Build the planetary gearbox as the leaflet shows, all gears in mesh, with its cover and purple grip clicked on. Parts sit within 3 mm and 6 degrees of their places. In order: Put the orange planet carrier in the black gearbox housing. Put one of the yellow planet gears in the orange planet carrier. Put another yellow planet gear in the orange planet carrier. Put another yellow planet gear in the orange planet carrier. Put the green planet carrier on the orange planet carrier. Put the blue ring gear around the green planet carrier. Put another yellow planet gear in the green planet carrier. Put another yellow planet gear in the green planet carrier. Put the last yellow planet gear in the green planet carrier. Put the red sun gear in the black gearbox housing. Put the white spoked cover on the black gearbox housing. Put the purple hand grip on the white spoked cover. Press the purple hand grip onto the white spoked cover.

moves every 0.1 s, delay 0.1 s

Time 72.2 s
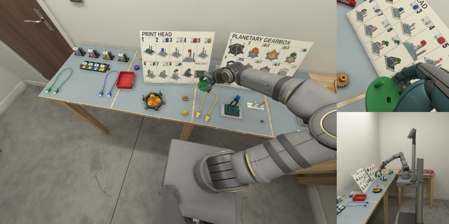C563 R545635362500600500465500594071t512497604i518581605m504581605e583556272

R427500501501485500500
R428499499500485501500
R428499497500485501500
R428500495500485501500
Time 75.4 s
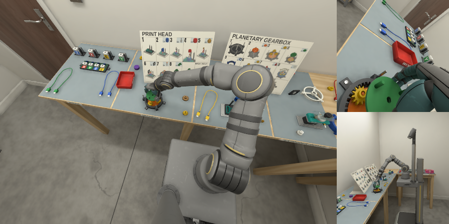C563 R476652357500600501419499559071t512497604i518581605m504581605e555566306

R501518500
R501518500500501500500
R501516500500505500500
R501513500500509500500e472489494
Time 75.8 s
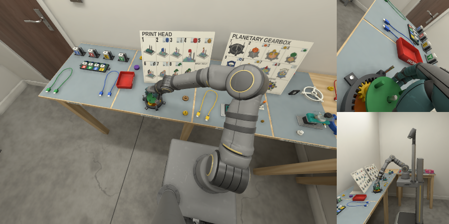C563 R476659357500600501419500559071t512497604i518581605m504581605e553567307

R500507500500509500500
hold
R501500500
hold
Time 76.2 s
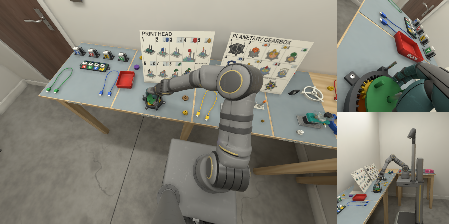C563 R476661357500600501425500566071t512497604i518581605m504581605e545564305

hold
Rt501512501i499491501
hold
hold
hold
R501500500
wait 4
Rt500509501i499493501
Rt500504500i500497500m500498500
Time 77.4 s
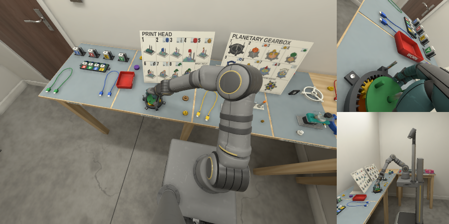C563 R476661357500600501425500566072t513496604i517581605m503582605e545563305

Rt500499500i500501500m500501500
Rt500499500i500501500
Rt500498500i500502500m500502500
Rt500498500i500502500m500503500
Rt500496500i500505500m500505500
Rt500496499m500505500
hold
Rt500499500
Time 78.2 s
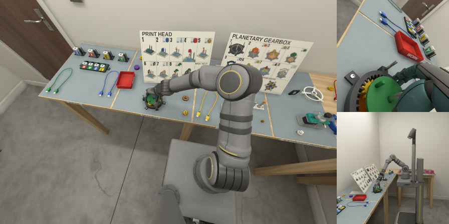C563 R476661357500600501425500566080t512491603i518588605m503588605e545563305

hold
hold
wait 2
R501498500
R501491500
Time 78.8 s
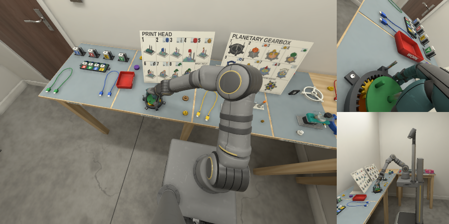C563 R476661357500600501425500566080t512490603i518588605m503589605e545563305

R501480499
R504466496
R507455490
R515456478
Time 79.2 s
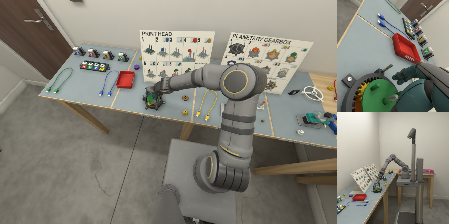C563 R476657357500600501425500566080t512490604i518588605m503589605e548562304

R523464466
R526476462
R524485465
R517492477
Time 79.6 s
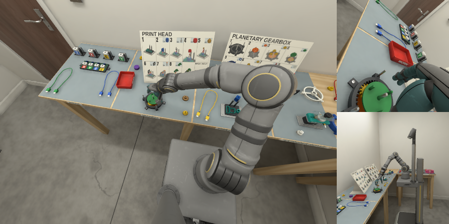C563 R481644349500600502425499566080t512490604i518588605m503589605e555554293

R509497488
hold
hold
hold
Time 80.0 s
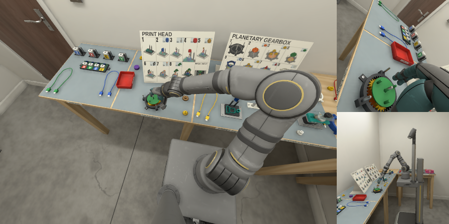C563 R485642343500600501425499566080t512490604i518588605m503589605e558551287

R501499500 B500498500
B500491500
B500480500
B500467500
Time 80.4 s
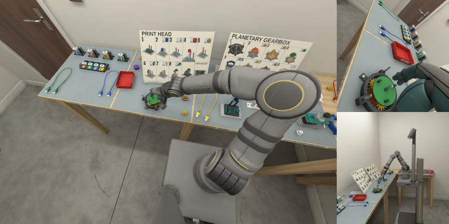C563 R486642342501600501425500566080t512490604i518588605m503589605e559550287

B500456500
B500446501
B500439501
B501433501
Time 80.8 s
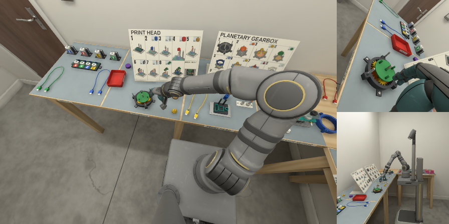C563 R486642342500600501425500566080t512490604i518588605m503589605e556551288

B501429500
B501427500
B500427501
B500430501
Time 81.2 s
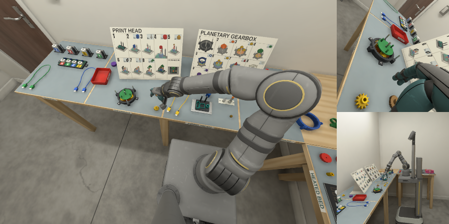C563 R485642343500600501425499566080t512490604i518588605m503589605e554551288

B500435501
B500441500
B500449500
B500459500
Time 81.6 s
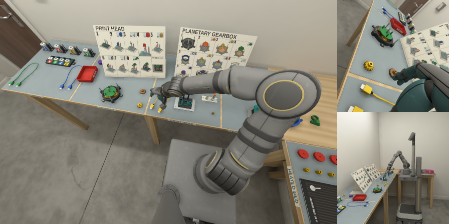C563 R485642343500600501425499566080t512490604i518588605m503589605e555551288

B500471501
B500483501
hold
hold
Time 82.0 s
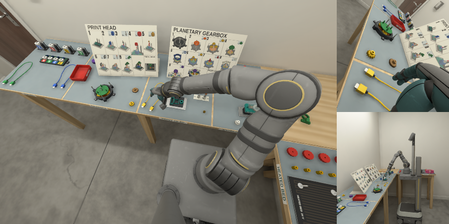C563 R485642343500600501425499566080t512490604i518588605m503589605e557551288

hold
hold
hold
R513499503500504500500t500496498i500504498m500504499
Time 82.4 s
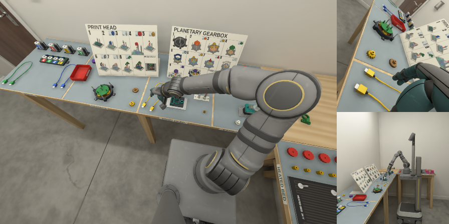C563 R485642343500600501425499566080t512490604i518588605m503589605e558551287

R526498506500508500500t500490495i500510495m500510496
R545496509500515500500t501487493i500515491m500514492
R559495511500519500500t500487492i500514491m500513491
R568495512500522500500
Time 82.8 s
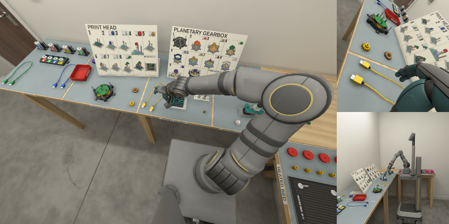C563 R494641344500600501432499573080t513480598i518599599m503600600e559549284

R572495512500523500500i500504497
R572495512500524500500t499498498
R573495511499524500500
R573495510499525500500t500500499
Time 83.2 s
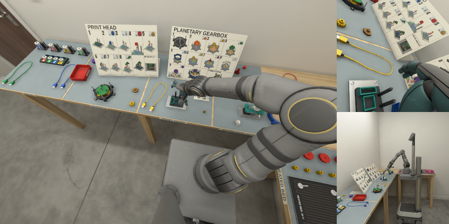C563 R516640348500600501452499588080t512473594i518605594m503605595e563546274

R573495509499525500500e508498478
R573495508500525500500t501500500e504498481
R573495507500525499500e502498484
R573495506500525499500
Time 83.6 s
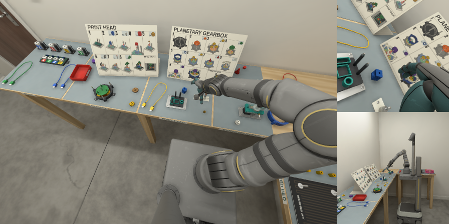C563 R539638351500600500478500598080t512474593i518605594m503605595e566545266

R573496505500525499500
R573496503500525500500
R572496502500525500500
R572496500500526500500
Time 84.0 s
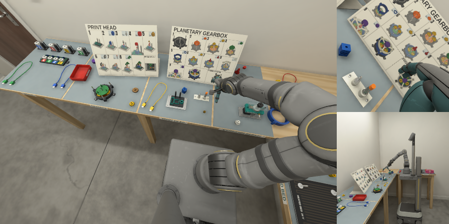C563 R563637353500600500506500600080t513473594i518605594m503605595e566545263

R571496499500526499500
R570496497500526499500
R569496495500525499500e505502504
R569496493500525500500
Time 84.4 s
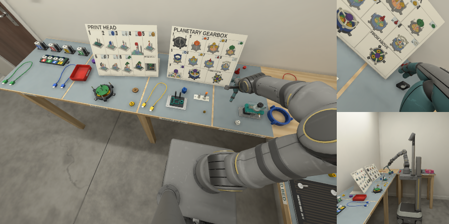C563 R585636352500600500534500594080t513473594i518605594m503605595e566545263

R568497491500525500500
R568498489500526500500
R566498487500525499500
R566498485500525499500
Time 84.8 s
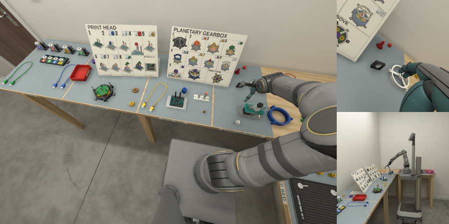C563 R607635350499600500559500581080t513473594i518605594m503605595e570547264

R565498482500525499500
R564498480500525499500e517510503
R563499478500526500500
R562502476500526500500
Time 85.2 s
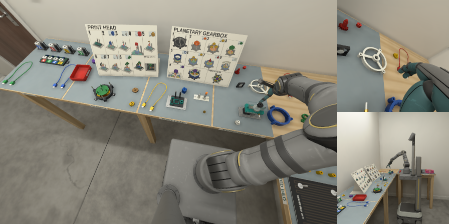C563 R628635344500600500579500562080t513473594i518605594m503605595e574549266

R562506475500525500500
R559513475500524499500
R555521476500522499500
R546532480500519499500
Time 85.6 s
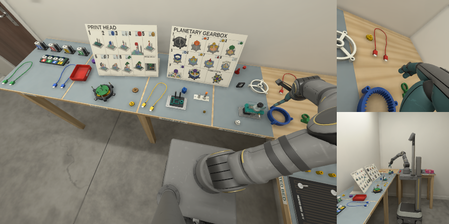C563 R647637336499600500593500538080t513473594i518605594m503605595e581554268

R536541485500515499500e525526513
R523543491500510500500e521524513
R513540495
R505527498
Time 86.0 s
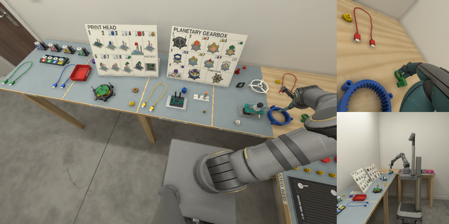C563 R659649331500600500598500522080t513473594i518605594m503605595e588561272

hold
hold
hold
hold
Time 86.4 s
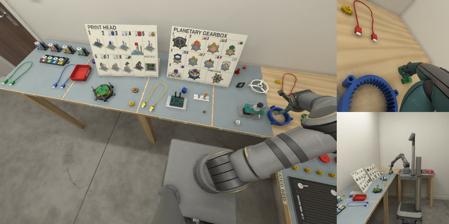C563 R659655331500600500598500521080t513473594i518605594m503605595e590564274

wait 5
R500506501499500499500
R500514502
R500521502
R500524502
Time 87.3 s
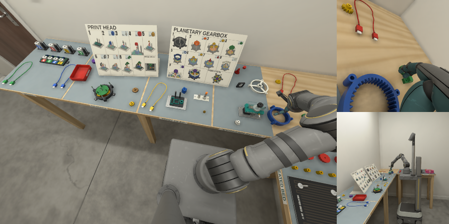C563 R659657331500600500598500521080t513473594i518605594m503605595e590565275

R500524501
R499522501
R499515500
R500508500
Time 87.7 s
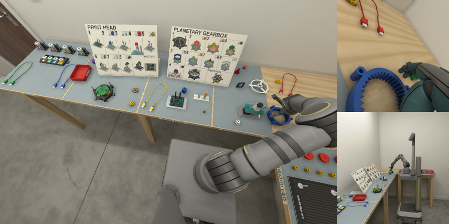C563 R659664331500600499598500521080t513473594i518605594m503605595e592568278

hold
hold
hold
Rt500503502i500496503m500498502
Rt500505504i500493505m500496504
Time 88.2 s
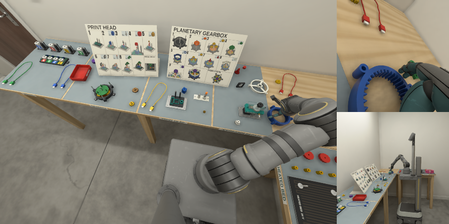C563 R659666331500600500598500521080t513473594i518605594m503605595e592569279

Rm500495503
Rt500503502i500493504m500495503
Rt500497498i500499501m500495504
Ri500499500m500496503
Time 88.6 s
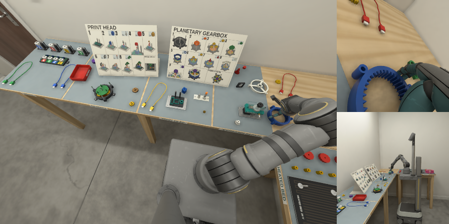C563 R660666331501600500598500521080t513476596i518600598m503600599e592569279

Rt500502500i500495502m500500499
Rt500507503i500492503m500499498
Rt500512506i500491504m500498500
Rt500511506i500491504
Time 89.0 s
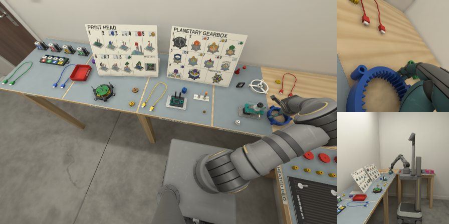C563 R659666331500600500598500521080t513476595i518598599m503599599e592569279

R500499500m500497501
R500491500i499490504
R500479500
R499462500e492483485
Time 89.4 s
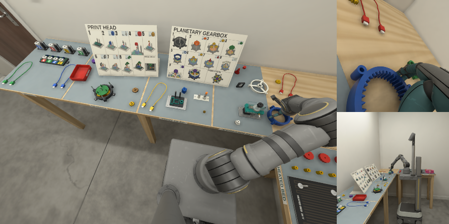C563 R659664331500600499598500521080t513478597i518598599m503598599e592569279

R497448499e488477480
R495439497e484473478
R492435495t500507502i499489504m501496501e479471478
R486436490e474469478
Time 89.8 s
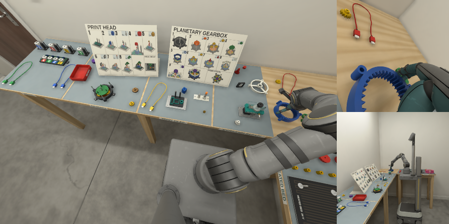C563 R659648331501600500598499521080t513478597i518598599m503599599e589562273

R479440486e468469478
R469452479t498505502e461467478
R462466474
R461481474
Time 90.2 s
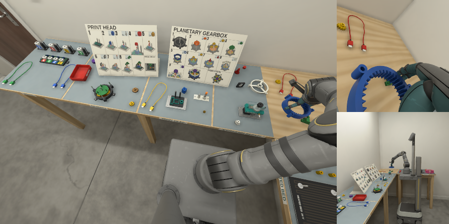C563 R652630326501600500598499521080t513479597i518599599m503599599e579552266

R467492477
R478498485
hold
Rt499504502i500487505m500495502
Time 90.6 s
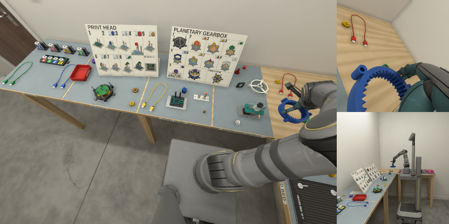C563 R642627319501600500598499521080t513479597i518599599m503599599e567545262

hold
hold
B500501500
B500505500
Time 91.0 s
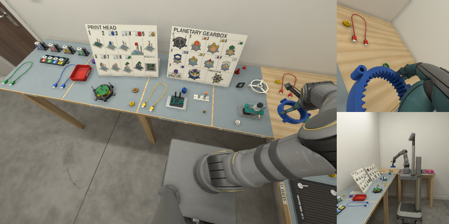C563 R641627319501600500598500521080t513479597i518598599m503599600e566545262

B500511500
Rt500504501i499488504 B500517500
B500523500
B500529499
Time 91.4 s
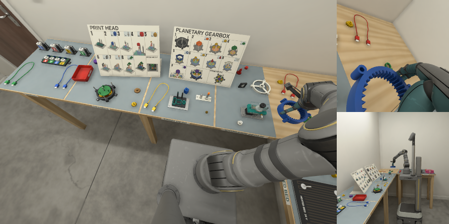C563 R641627319500600500598500521080t513479597i518598599m503599600e566545262

B500535499
B500541499
B500546500
B500551500
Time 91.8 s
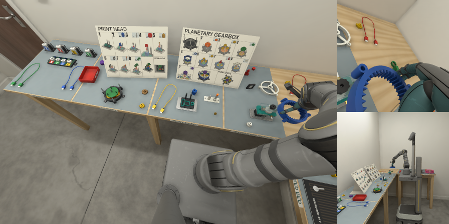C563 R641627319500600500598500521080t514479597i518599599m503599600e568545262

B500555499
Rt497503501m501494501 B501560499
B501564499
B500567499
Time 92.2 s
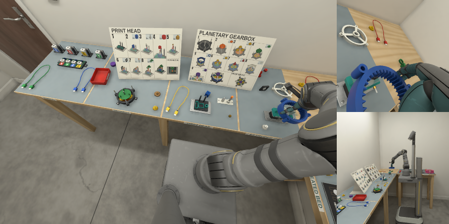C563 R641627319500600500598500521080t513479597i518599599m504599600e568545261

B500570499
B500574499
B500577499
B500578499
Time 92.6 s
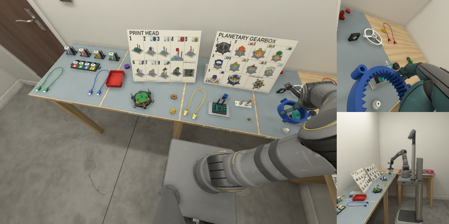C563 R641627319500600500598500521080t513479597i518599599m504599599e569545261

B501579499
B501581499
R500500501t499503501i499486505 B500582499
B500582499
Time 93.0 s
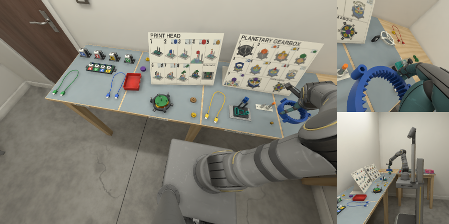C563 R641627318500600500598500521080t513479597i518599599m504599599e566545262

B500581499
B500580499
B500579499
B501578499
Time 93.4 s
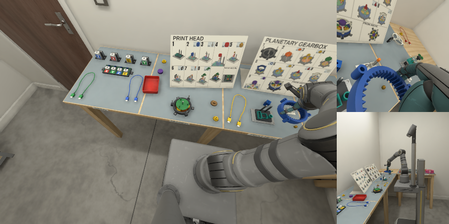C563 R641627319500600500598500521080t513479597i518599599m504599599e570545261

B501576499
B500573499
B500570499
B500566499
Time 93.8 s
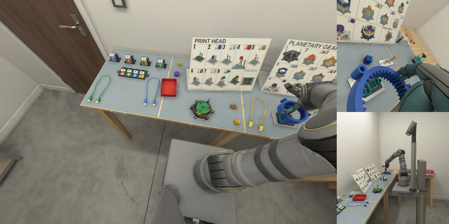C563 R641627318501600500598500521080t513479597i518599599m504599599e569545261

B500563499
B500559499
B500554499
B501549499
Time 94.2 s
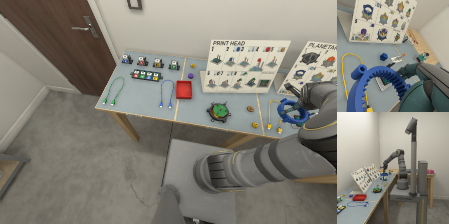C563 R641627319501600500598500521080t513479597i518599599m504599599e569545261

B500544499
B500539499
B500533500
B500527500
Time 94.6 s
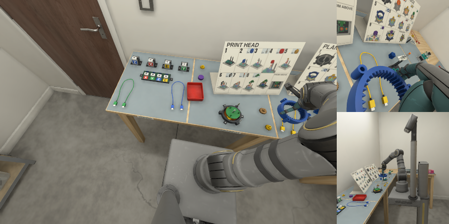C563 R641627319501600500598499521080t513479597i518599599m504599599e568545262

B500522500
B500516500
B500510500
B501505500
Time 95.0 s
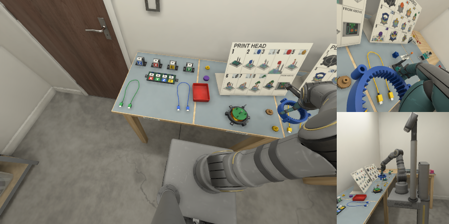C563 R641627319501600500598499521080t513479597i518599599m504599599e567545262

B506510500
B514523500
B522538500
B528547500
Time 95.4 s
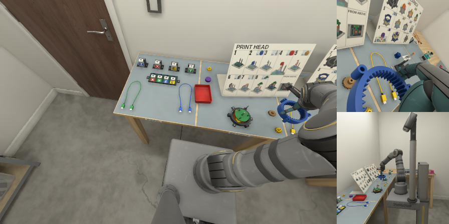C562 R641628319500600500598500521080t513479597i518599599m504599599e566545261

B530550500
B528548500
B523540500
B515527501
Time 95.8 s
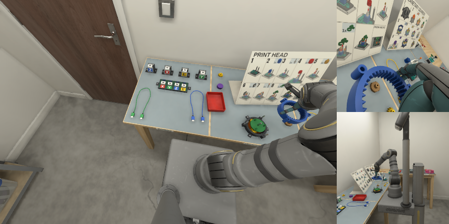C563 R641627318501600499598500521080t513479597i518599599m504599599e568545260

B507512500
hold
hold
hold
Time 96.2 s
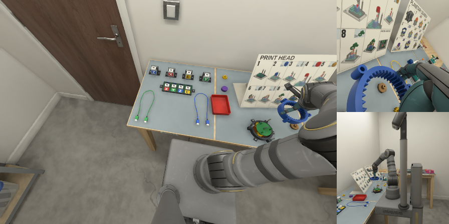C563 R641627318500600500598500521080t513479597i518599599m504599599e566545262

hold
Rt500503501m500494502
hold
hold
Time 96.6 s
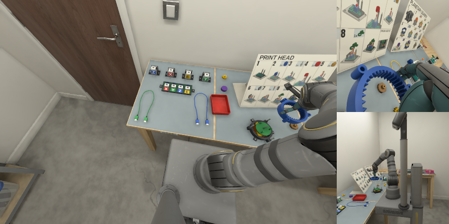C563 R641627319500600500598500521080t514479597i518599599m504599600e566545262

R496504498500508500500
R492509496500515500500
R488513494500522500500
R487515493499524499500
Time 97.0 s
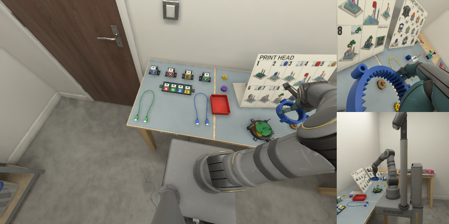C563 R640629318500600500599500512080t514479597i518599599m503599600e565545263

R487515492499525499500
R487515492499525499500
R487516492500525499500
R487517492500525500500t498503501
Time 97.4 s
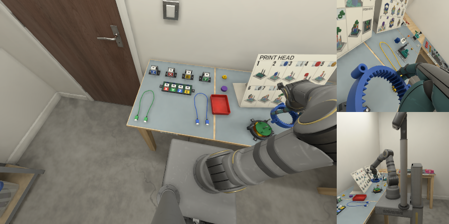C563 R636634315501600499599499485080t514479597i518599599m503599600e566545266

R487517492499525500500
R487517492499525500500
R487518493499525500500
R487520493499524500500
